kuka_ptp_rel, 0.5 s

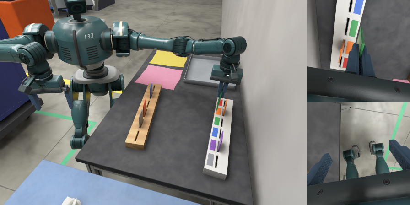R joints 105 16 -90 83 -76 96 -112, 475 -30 201, 0 0 -100, 0 -100 0, 110. L joints 86 68 -57 50 70 -111 -46, 437 631 188, 0 -2 -100, -41 -91 1, 3. Torso joints 318. Base. Camera 1057 303 654, -78 6 -62, 8 100 0

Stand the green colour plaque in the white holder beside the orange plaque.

R: PTP_REL {A1 0.04, A2 0.06, A3 0.04, A4 0.02, A5 0.04, A6 0.04, A7 -0.02}
L: PTP_REL {A1 -2.34, A2 -4.63, A3 -4.00, A4 -15.38, A5 -0.01, A6 10.22, A7 -9.89}
L: GRIP(0.0)
